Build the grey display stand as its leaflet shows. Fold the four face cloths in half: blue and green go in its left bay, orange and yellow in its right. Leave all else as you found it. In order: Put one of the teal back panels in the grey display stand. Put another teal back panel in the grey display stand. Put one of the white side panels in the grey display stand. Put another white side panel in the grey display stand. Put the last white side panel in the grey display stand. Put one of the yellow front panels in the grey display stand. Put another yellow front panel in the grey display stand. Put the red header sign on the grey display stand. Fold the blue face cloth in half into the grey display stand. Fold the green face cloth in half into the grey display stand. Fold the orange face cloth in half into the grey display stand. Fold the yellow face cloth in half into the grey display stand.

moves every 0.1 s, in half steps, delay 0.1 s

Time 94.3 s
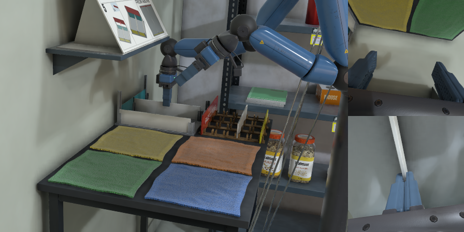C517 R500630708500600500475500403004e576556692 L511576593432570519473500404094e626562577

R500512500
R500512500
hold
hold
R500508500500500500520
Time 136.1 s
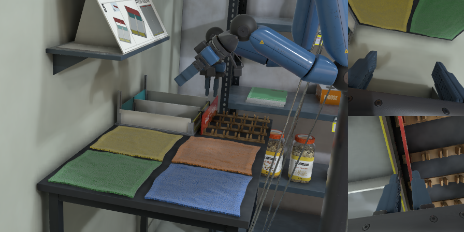C517 R544616703501600504597500475022e620568683 L511576593432571519473500404094e626562577

R496518473
R496510486
R498504496
hold
hold
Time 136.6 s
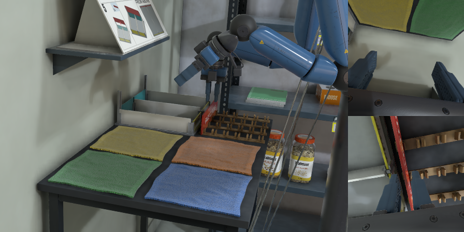C517 R544619697500600501597500475022e622568683 L511576593432571519473500404094e626562577

R500504500
R498510501
R498518501
R499524503498500501500
R499520503
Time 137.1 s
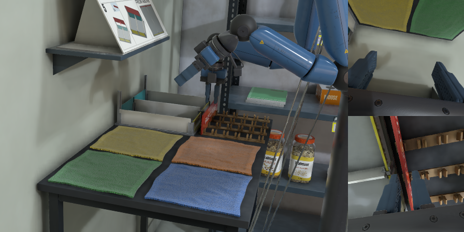C517 R544622697500600500597500475022e622568683 L511576593432571519473500404094e626562577

R498514501
hold
hold
R500500500
hold
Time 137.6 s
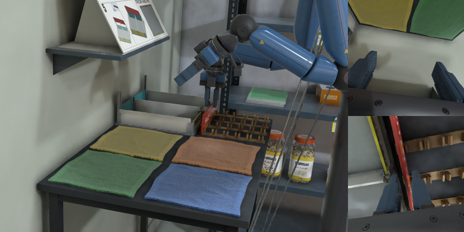C517 R543625697500600500597500475022e622568683 L511576593432571519473500404094e626562577

R500500500499500498497
hold
hold
R502500499500500500497
hold
R500500500500500500497
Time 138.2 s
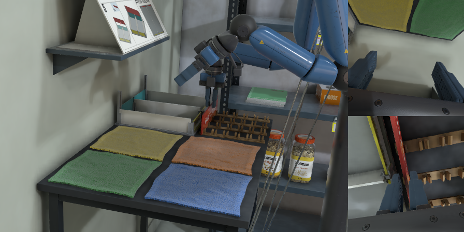C517 R543625697500600499597499475016e622568683 L511576593432571519473500404094e626562577

hold
R500498500500500500497
hold
R500500500500500500497
hold
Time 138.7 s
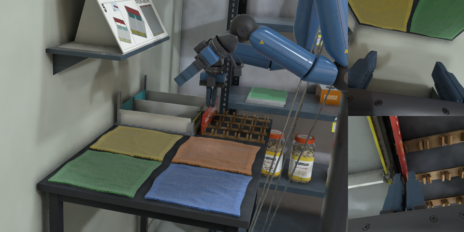C517 R543625697500600499597499475010e622568683 L511576593432571519473500404094e626562577

R500500500500500500497
hold
hold
R500500500500500500506
hold
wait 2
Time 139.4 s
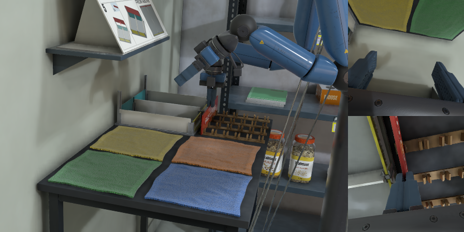C517 R543625697500600499597499475004e622568683 L511576593432571519473500404094e626562577

hold
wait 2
R500488500
R500472500
R500456500
R496446502
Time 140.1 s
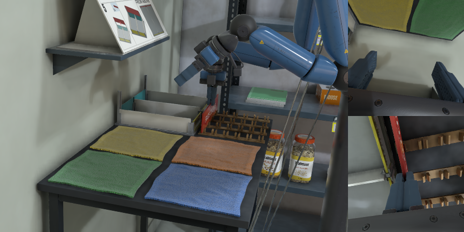C517 R543622697500600499597499475005e622568683 L511576593432571519473500404094e626562577

R488446503502500504500
R478452506502500505500
R467458509503500512500
R456462514503500516500
R451466514504500518500
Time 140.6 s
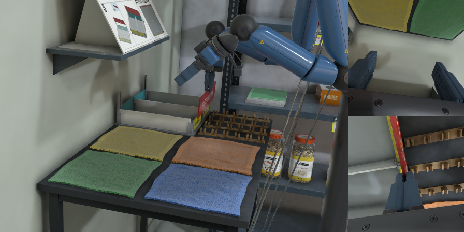C517 R538609698495600501597505475005e618568684 L511576593432571519473500404094e626562577

R449466514506500517500
R449466514506500517500
R447468513506500517500
R447472513505500515500
R447476513503500512500
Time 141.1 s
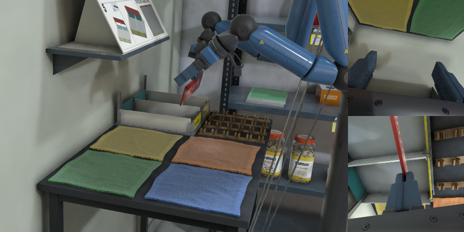C517 R524600702479598505594522475005e611568685 L511576593432571519473500404094e626562577

R446480516502500508500
R444482517501500506500
R445486514500500504500
R445488514
R445488514500500504500
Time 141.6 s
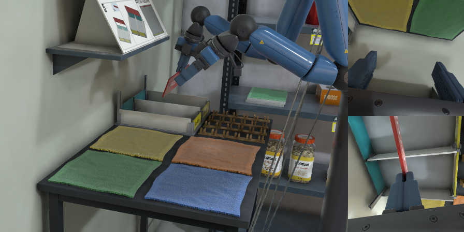C517 R509595706472596507593529476005e599565687 L511576593432571519473500404094e626562577

R442486513
R445486514502500504500
R445486514502500504500
R445488514500500504500
R443488515
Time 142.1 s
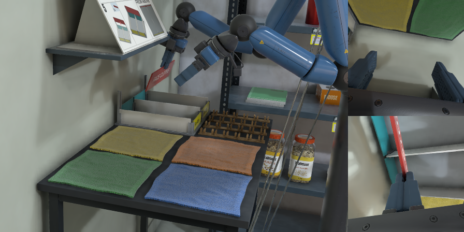C517 R493591710469595507592532476005e586561690 L511576593432571519473500404094e626562577

R443490515
R445494514499498503500
R445500514
R448502515501500502500
R458502513
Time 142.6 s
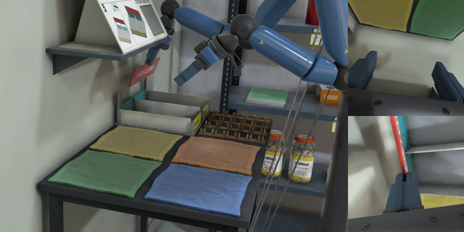C517 R477590714467594506591533476005e573553694 L511576593432571519473500404094e626562577

R469502510
R485500505
hold
hold
hold
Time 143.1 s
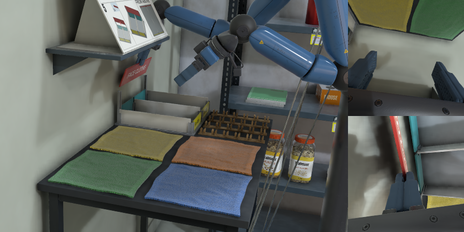C517 R470591716467594506591534476005e567549695 L511576593432571519473500404094e626562577

hold
R499504498
R501510497498500501500
R502514499
R502514499
